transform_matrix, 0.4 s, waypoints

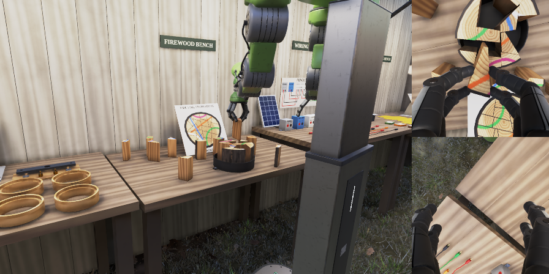R 276 -569 252, 0 0 -100, 81 58 0, 126, tips 18 -74 147, 18 74 147, -18 74 147, -18 -74 147. L 489 -168 238, 0 0 -100, 38 93 0, 17, tips 18 17 146, 18 -16 146, -18 -23 145, -18 22 145. Base. Camera -432 888 484, 72 -65 -25, -66 -75 2
right matrix: -0.582 0.813 -0.004 0.276 0.813 0.583 0.003 -0.569 0.005 -0.002 -1.000 0.252; gripper: 0.126; thumb: 0.018 -0.074 0.147; index: 0.018 0.074 0.147; middle: -0.018 0.074 0.147; ring: -0.018 -0.074 0.147
left matrix: -0.926 0.376 -0.001 0.489 0.376 0.926 0.000 -0.168 0.001 -0.001 -1.000 0.238; gripper: 0.017; thumb: 0.018 0.017 0.146; index: 0.018 -0.016 0.146; middle: -0.018 -0.023 0.145; ring: -0.018 0.022 0.145
base: 0.000 0.000 0.000

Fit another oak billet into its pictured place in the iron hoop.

right matrix: -0.582 0.813 -0.004 0.276 0.813 0.582 0.003 -0.569 0.005 -0.001 -1.000 0.252
left matrix: -0.950 0.311 -0.014 0.495 0.311 0.950 0.000 -0.170 0.013 -0.004 -1.000 0.237; gripper: 0.002; thumb: 0.018 0.003 0.140; index: 0.018 0.004 0.138; middle: -0.018 -0.005 0.139; ring: -0.018 0.007 0.140
